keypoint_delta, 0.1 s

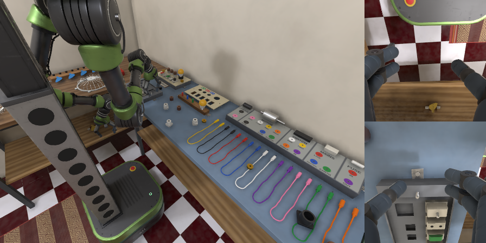R -187 538 913, -2 100 -1, -71 -2 -70, 50, tips 0 -34 145, 12 33 147, -12 34 147. L -505 788 801, 0 100 0, -84 0 -54, 69, tips 0 44 145, 12 -42 147, -12 -42 147. Base. Camera 1413, 0 65 76, 100 0 0

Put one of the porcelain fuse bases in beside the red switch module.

R558503448502501505500501494t500500500i500500500m500500500 L500500500496500498504500503t500501500i500500500m500500500 B500500500
